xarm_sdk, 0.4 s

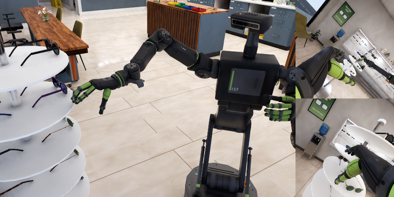R 645 -602 1221, 56 -36 -75, 57 -48 66, 96, tips 15 -12 123, 21 106 124, 4 106 125, -13 107 122, -28 104 102. L 431 41 1222, -8 -100 0, -99 8 -12, 96, tips 15 12 123, 21 -106 124, 4 -106 125, -13 -107 122, -28 -104 102. Camera 1326 -184 1685, -84 -24 -49, -27 96 0
right.set_servo_cartesian([645.1, -602.5, 1220.9, 138.3, -3.5, 53.1])
right.set_gripper_position(850)
right.move_thumb(14.9, -12.0, 123.1)
right.move_index(21.1, 105.7, 124.2)
right.move_middle(4.0, 106.3, 125.3)
right.move_ring(-12.5, 106.7, 121.6)
right.move_little(-28.1, 104.4, 102.2)
left.set_servo_cartesian([431.1, 41.3, 1222.0, -90.7, -83.2, 175.9])
left.set_gripper_position(850)
left.move_thumb(15.0, 11.9, 123.1)
left.move_index(21.1, -105.6, 124.2)
left.move_middle(4.0, -106.2, 125.3)
left.move_ring(-12.6, -106.9, 121.5)
left.move_little(-28.2, -104.4, 102.2)

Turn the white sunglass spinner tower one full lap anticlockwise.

right.set_servo_cartesian([678.1, -630.0, 1199.8, 137.9, -0.5, 53.7])
left.set_servo_cartesian([431.1, 41.0, 1222.1, -90.0, -83.1, 175.2])
